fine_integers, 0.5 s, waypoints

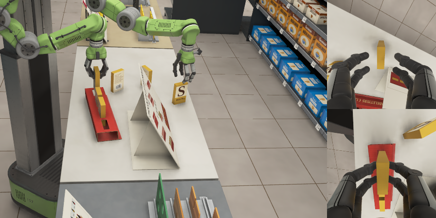R 276 19 956, 0 -1 -100, 71 70 0, 16, tips 19 -13 146, 18 18 146, -18 18 146, -18 -14 146. L 623 261 951, 0 0 -100, 85 -52 0, 55, tips 18 35 146, 18 -35 146, -18 -36 147, -18 35 146. Base. Camera 1237 -1317 1864, -34 76 -55, 88 46 9
27632,1914,95567,12169,28935,-85,1572,1895,-1333,14645,1842,1839,14603,-1842,1763,14610,-1842,-1420,14613,62328,26131,95084,-27378,-15384,26,5457,1829,3530,14641,1842,-3527,14642,-1842,-3560,14700,-1842,3509,14649,0,0,0

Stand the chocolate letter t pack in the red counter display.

29070,2130,95042,12681,30871,-1691,105,1888,378,13872,1842,-647,13523,-1842,-642,13553,-1842,903,13475,62340,26157,95084,-27481,-15214,33,5378,1829,3515,14640,1842,-3542,14644,-1842,-3575,14700,-1842,3559,14648,10,-22,-1
